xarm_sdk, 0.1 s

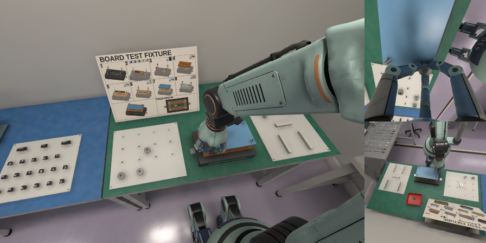R 277 59 115, -1 0 -100, -96 28 1, 20, tips 0 -18 146, 16 8 146, -17 10 145. Base. Head -10 56. Camera 50 197 643, 55 -10 -83, -17 -98 0
arm.set_servo_cartesian([276.8, 58.9, 114.5, 179.6, -0.2, -106.2])
arm.set_gripper_position(123)
arm.move_thumb(0.0, -17.6, 145.5)
arm.move_index(16.0, 8.3, 145.9)
arm.move_middle(-16.5, 9.6, 145.5)
base.move(0.0, 0.0, 0.0)
head.move(-10.0, 55.9)

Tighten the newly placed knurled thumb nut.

arm.set_servo_cartesian([277.0, 60.0, 115.5, 179.6, -0.2, -129.7])
arm.set_gripper_position(33)
arm.move_thumb(0.0, -5.1, 138.9)
arm.move_index(-1.7, -1.0, 135.1)
arm.move_middle(0.3, -0.5, 135.6)
